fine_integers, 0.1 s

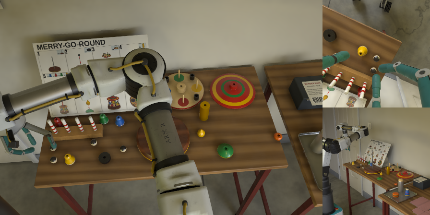R 456 189 196, 8 -3 -100, 21 98 -1, 42, tips 0 -60 199, 10 6 200, -10 6 200. Base. Camera -40 -152 979, 58 -7 -81, -18 -98 -4
45560,18884,19639,3182,30427,-258,4223,0,-6001,19927,971,573,19966,-970,573,19966,0,0,0

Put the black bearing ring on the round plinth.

46729,12220,16163,4459,29998,-610,4213,0,-6006,19922,899,547,19929,-899,547,19929,6,4,-3
